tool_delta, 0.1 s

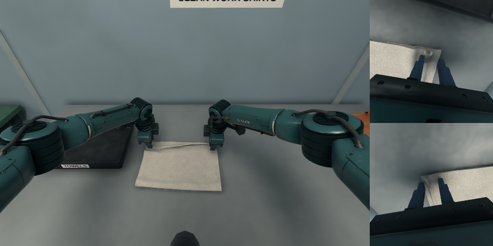R 115 550 519, 0 97 23, -3 23 -97, 30. L -144 548 530, 0 97 23, 2 -23 97, 30. Base. Head 0 40. Camera 1383, 0 64 77, 100 0 0

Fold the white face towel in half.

R499499485 L498502485500500501500 B500500500
